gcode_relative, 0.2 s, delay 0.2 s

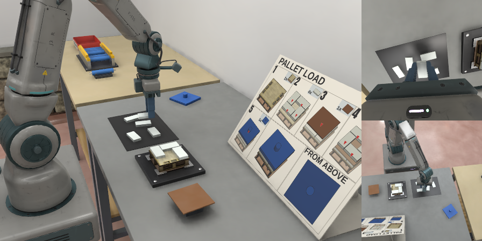R 416 178 69, 0 1 -100, -16 -99 -1, 25. Base. Camera 88 -769 552, 37 81 -46, 91 -42 0

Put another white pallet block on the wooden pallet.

G91 G1 X-5.3 Y-45.1 Z5.0 A0.3 B-0.1 C1.8 S15.0
